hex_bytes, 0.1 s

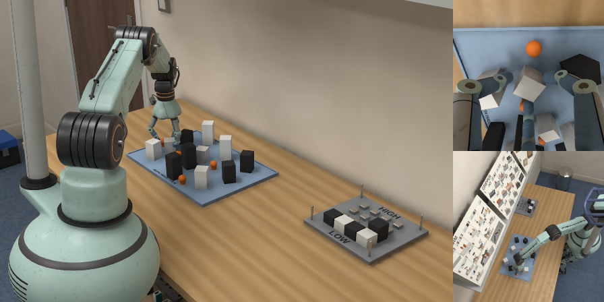R -217 843 1816, 0 100 0, 99 0 13, 53, tips 0 -34 146, 30 17 146, -30 18 147. Base. Camera 897, -1 44 90, 100 3 0

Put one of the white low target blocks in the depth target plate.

800800800800800800AD580083D80D7CC7E580E83E7D97FF800800800
